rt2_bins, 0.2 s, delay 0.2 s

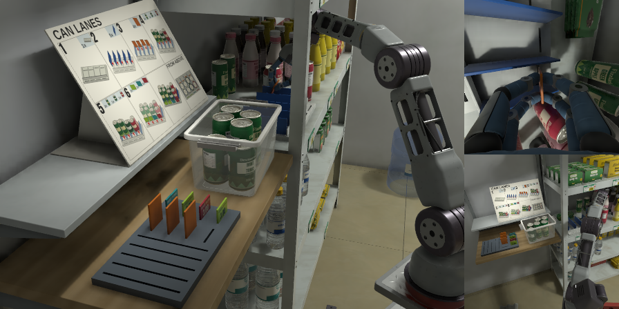R 220 -692 88, 26 -41 -87, 41 -77 49, 0, tips 19 -8 146, 18 7 146, -18 7 146, -18 -8 146. Base. Camera 1387 407 600, -59 -68 -44, -75 66 -1

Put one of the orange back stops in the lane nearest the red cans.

0 129 128 125 128 128 128 255 128 128 128 128 128 128 128 128 128 128 128 128 128 128 128
